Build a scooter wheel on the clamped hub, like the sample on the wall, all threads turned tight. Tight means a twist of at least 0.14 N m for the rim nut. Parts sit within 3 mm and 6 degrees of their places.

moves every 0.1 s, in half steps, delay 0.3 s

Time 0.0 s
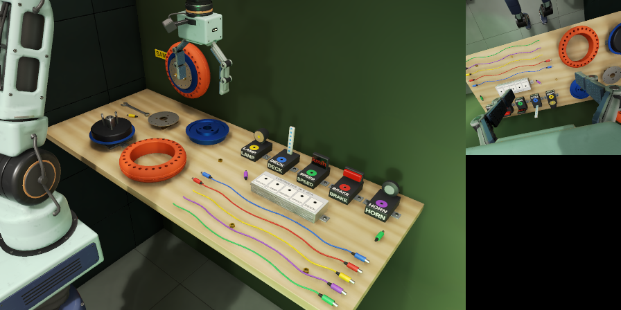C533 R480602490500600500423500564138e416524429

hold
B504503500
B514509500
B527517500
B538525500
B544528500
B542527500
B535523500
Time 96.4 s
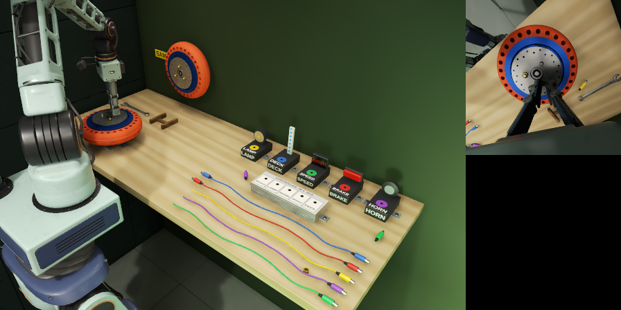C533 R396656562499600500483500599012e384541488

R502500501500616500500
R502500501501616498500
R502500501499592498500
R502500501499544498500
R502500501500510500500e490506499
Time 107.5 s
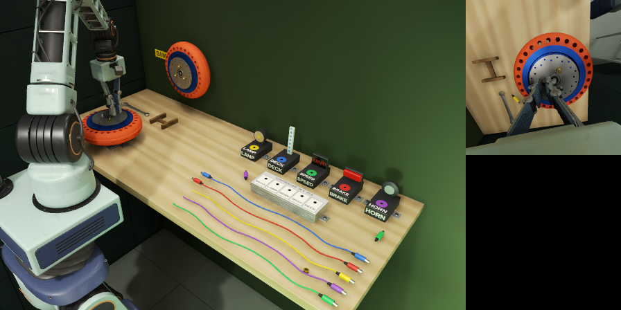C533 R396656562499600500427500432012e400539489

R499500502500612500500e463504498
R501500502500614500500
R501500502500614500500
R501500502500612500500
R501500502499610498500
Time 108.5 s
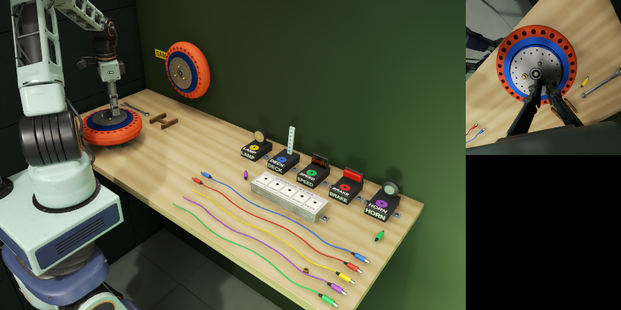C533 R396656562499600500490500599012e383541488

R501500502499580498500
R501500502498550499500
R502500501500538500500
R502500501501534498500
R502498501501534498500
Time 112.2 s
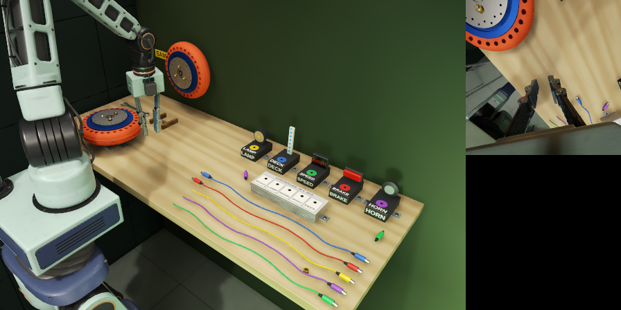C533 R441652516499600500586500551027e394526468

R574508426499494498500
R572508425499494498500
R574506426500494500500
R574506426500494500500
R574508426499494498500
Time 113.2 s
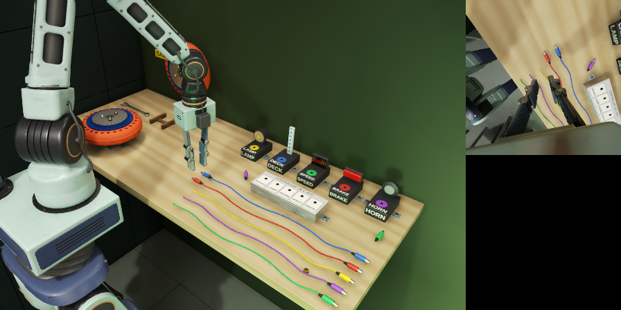C533 R478656477499600500580501560027e417525464

R574506424498494499500
R574506426498494499500
R574508426499494498500e562526501
R574508424501494498500
R574506426501494498500
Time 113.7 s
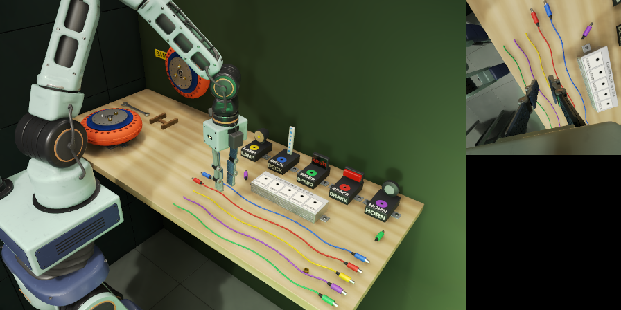C533 R500658454499600500576501565027e434530464

R574506426499494498500
R572508425498496499500
R572508425500496500500
R574506424501496498500
R574506426501496498500
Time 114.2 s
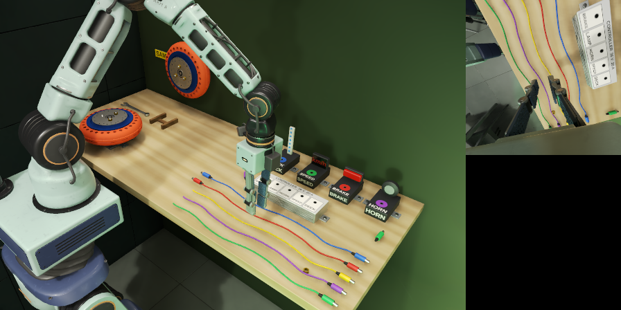C533 R518660435499600500573501569027e452538461

R572508425499496498500
R571514427499496498500
R562522437501496498500
R547530453
R527534472499498498500
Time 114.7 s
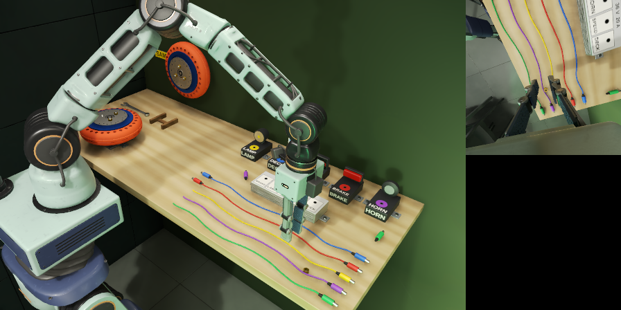C533 R540663413499600500570501572027e470550450

R509532490e515520500
R502518499e507512506
hold
hold
hold
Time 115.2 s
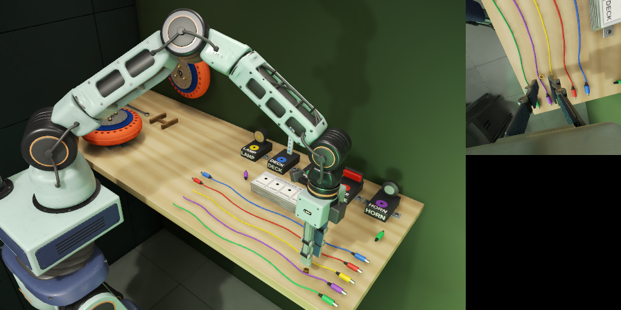C533 R545670408499600500569501573027e477558446

hold
R496514499
R492528500
R492536500
R494536498500502500500
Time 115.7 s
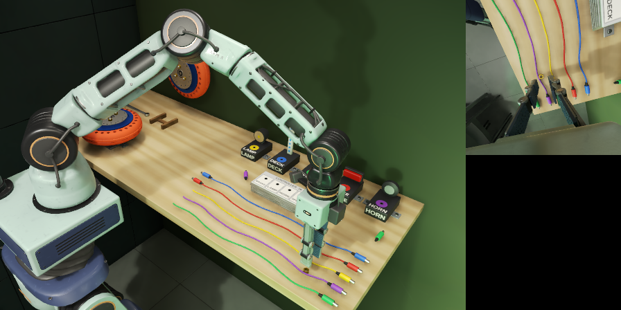C533 R544671408500600500569500573027e477558446

R497530497
R498520499
R500510500
R500504500
hold
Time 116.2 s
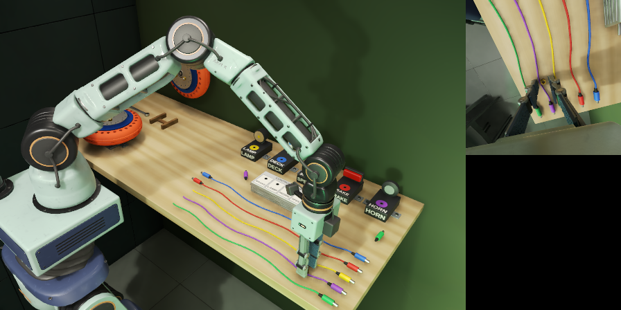C533 R543679407500600500569500572027e479562445

R500500500500500500473
hold
hold
hold
hold
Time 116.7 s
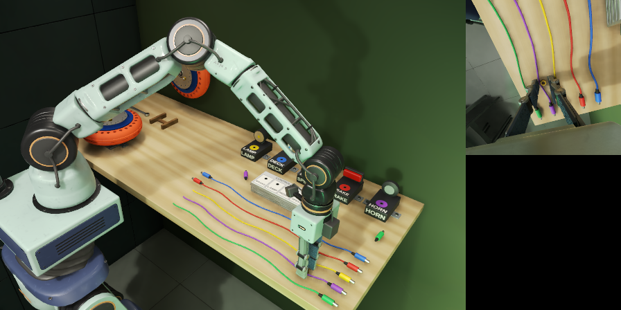C533 R543679407500600500569500572015e479562445

hold
hold
hold
R500474500500494500500
R497448503500488500500
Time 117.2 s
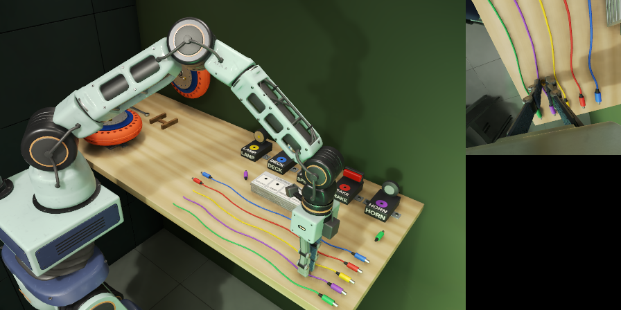C533 R543679407500600500569500572012e479562445

R485426515500474500500
R471422527500460500500
R451438548499448502500
R432464568499442502500
R423482578499438502500
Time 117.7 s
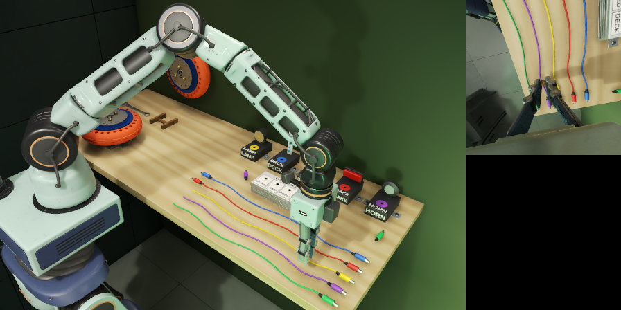C533 R540665410501600500554500584012e472551446

R421490577499438502500
R421494577501434502500e438454513
R422492575501432502500
R421492577501428502500
R421492577499426502500
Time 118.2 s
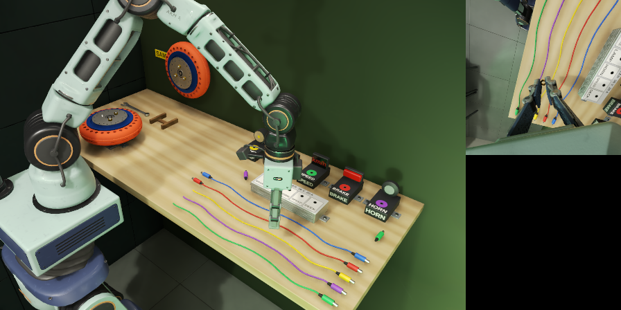C533 R520660430501600500499500600012e453535451

R421492577499426502500
R423492578501424502500
R421492577501422502500
R424492576500422500500
R421492577500418500500
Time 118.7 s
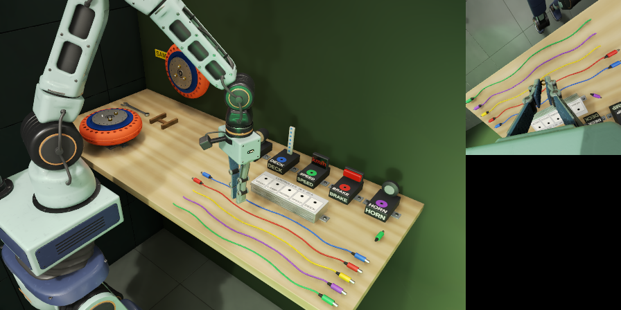C533 R499657452500600500434500575012e436526449

R422492575501418502500
R422492575501418502500
R421492577501418502500
R421492577499418502500
R424494576501418502500
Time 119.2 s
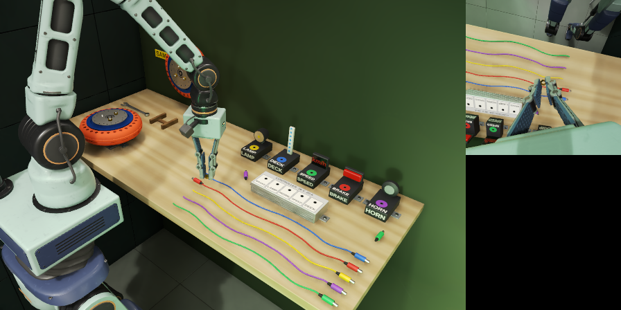C533 R478655473501600500400501508012e423521447

R422494575501418502500
R420492575502418501500
R419492572502418501500
R419492572501420502500
R418492574501420502500
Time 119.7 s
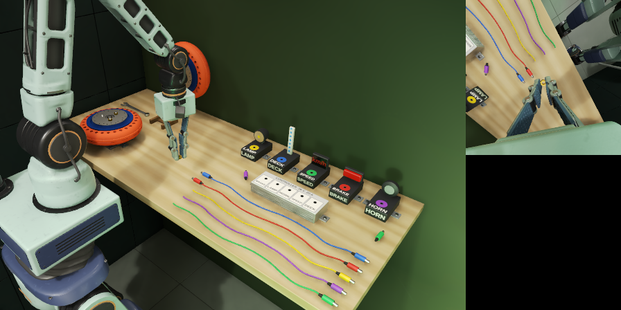C533 R456653494501600499424500435012e417520447

R418492574501420502500
R419492572501422502500
R419492572502424501500
R419494572502426501500
R417494572501428502500
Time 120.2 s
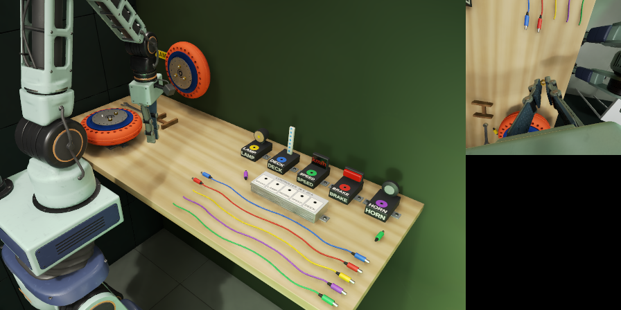C533 R434651514500600500491500400012e414521453

R419492572499430502500
R418492574502432501500e494518550
R418496574502436501500e491522552
R419498572502438501500e494526557
R420500575501440502500e495532561
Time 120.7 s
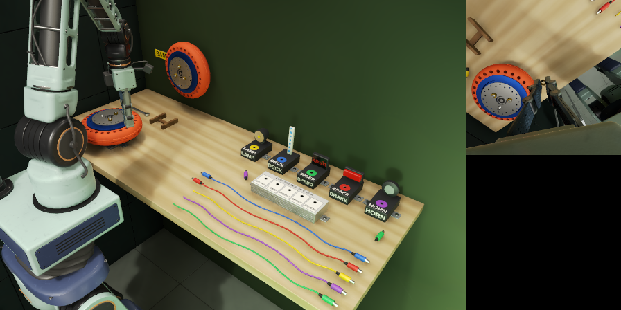C533 R412649534500600499555499417012e414525465

R422500575501444502500e494536563
R431504565502454501500
R443510554502464501500
R462518537502478501500
R482522520502492501500
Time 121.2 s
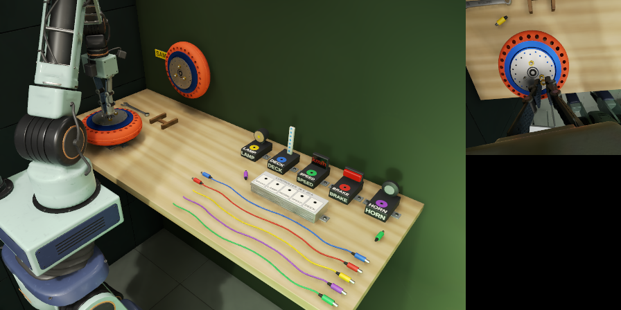C533 R389649555500600499592500460012e412534481

R494514507
hold
hold
hold
hold
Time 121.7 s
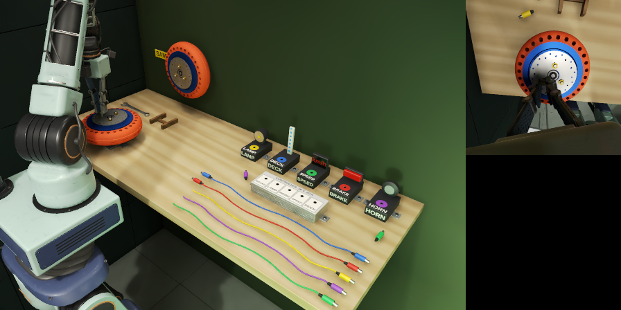C533 R385653559500600500594500466012e411538487

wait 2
R500502500
hold
R500504500
R500506500
R500508500
R500508500
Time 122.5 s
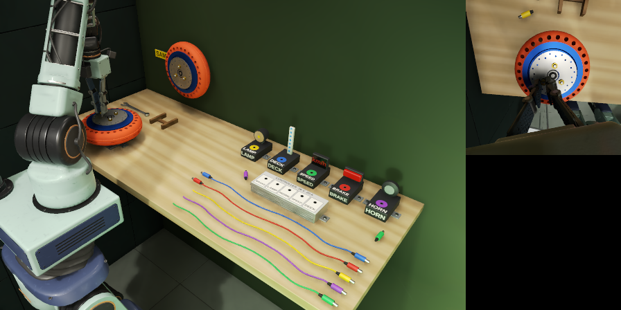C533 R385653559500600500594500466012e411538488

R500508500
R500506500
hold
hold
hold
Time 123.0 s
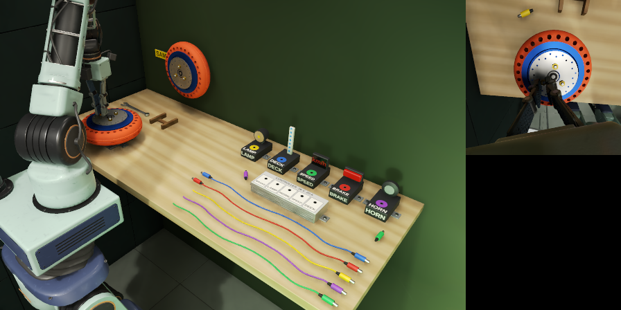C533 R385655559500600500594500466012e411539488

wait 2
R500504500500548500500
R500504500500598500500
R500504500500618500500
R500504500500618500500
R500504500498618499500
R500504500498618499500
R500504500500618500500e462498495
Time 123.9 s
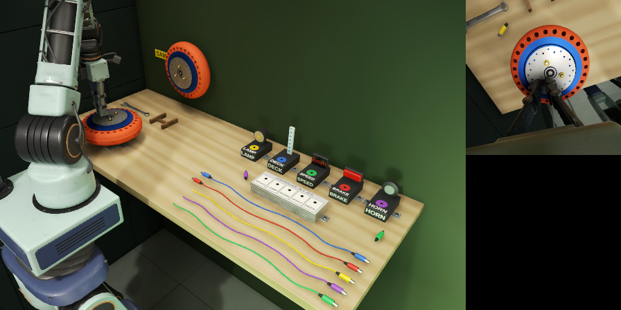C533 R385655559500600500552500414012e405538487

R500504500500618500500
R500504500498618499500
R500504500498618499500
R500504500500620500500
R500504500500620500500
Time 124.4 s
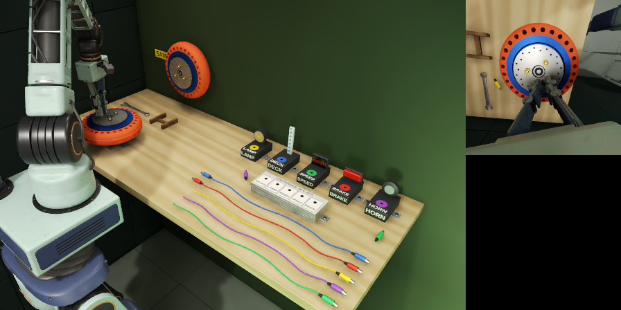C533 R385655559500600500448500415012e396537486

R500504500498618499500
R500504500498618499500
R500504500498620499500e461506499
R500504500500618500500
R500504500500618500500
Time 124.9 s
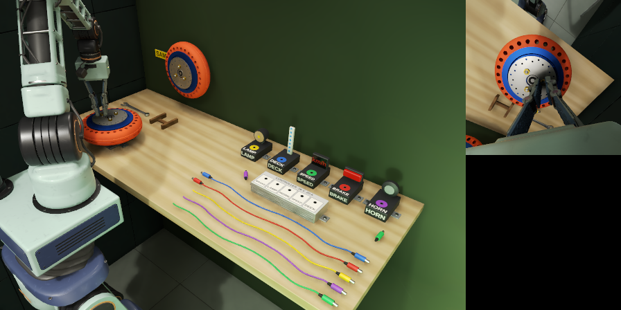C533 R385655558500600500400500508012e389537485

R500504500498620499500
R500504500498618499500
R500504500500618500500
R500504500498620499500
R500504500498620499500e456518500
